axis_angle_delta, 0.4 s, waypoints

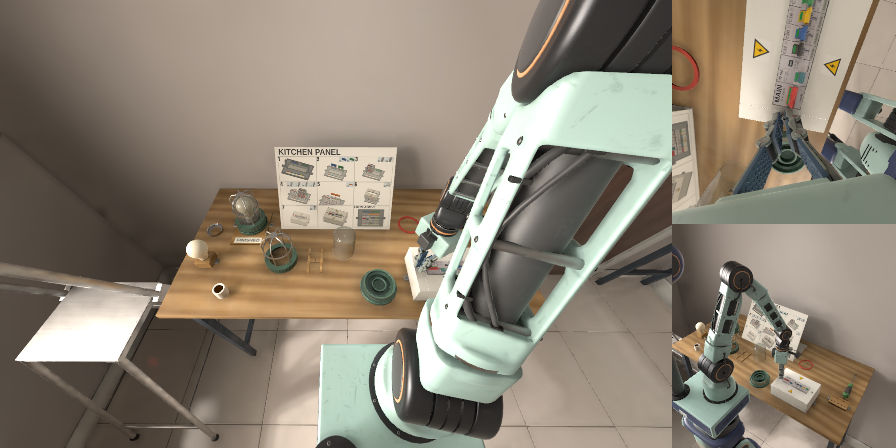R 332 -121 93, 0 0 -100, -90 -44 0, 7. Base. Head 0 50. Camera -3 135 687, 64 0 -77, 0 -100 0

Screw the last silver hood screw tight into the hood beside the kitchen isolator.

position: -0.1 0.1 -0.1; rotation: 0.00 0.00 -1.00 44.7; gripper: 1.7
base: 0.0 0.0 0.0
